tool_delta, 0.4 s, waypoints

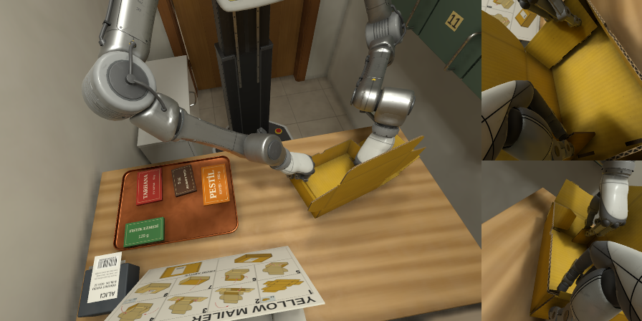R 133 696 364, 1 100 1, 100 -1 8, 8, tips 16 37 133, 18 74 134, 7 49 67, -11 47 60. L 361 691 368, 37 92 -10, 69 -20 69, 0, tips 17 -42 133, 18 -55 135, 7 -48 68, -11 -47 60. Base. Camera 751, -6 85 52, 100 7 0

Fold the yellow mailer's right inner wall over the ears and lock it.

R499497506467499500492t498509498i500494499m500500500r500500501 L501500502500500500500t497465482i506530483m500500500r500500500 B500500500
